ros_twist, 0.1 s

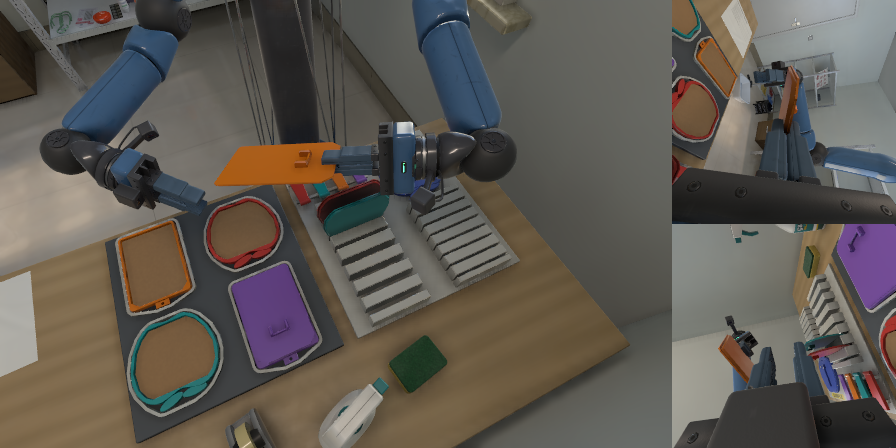R 520 -276 236, 56 80 -21, -10 -19 -98, 24. L 567 -52 315, -35 -92 -15, -39 0 92, 5. Base. Camera 901 -142 741, -47 14 -87, 29 96 0

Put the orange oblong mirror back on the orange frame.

right_twist: {linear: {x: -0.063, y: 0.066, z: 0.149}, angular: {x: 0.36, y: -1.00, z: 0.58}}
right_gripper: {position: 0.024}
left_twist: {linear: {x: 0.001, y: -0.009, z: 0.005}, angular: {x: -0.02, y: 0.11, z: 0.02}}
left_gripper: {position: 0.000}
cmd_vel: {linear: {x: 0.000, y: 0.000}, angular: {z: 0.00}}
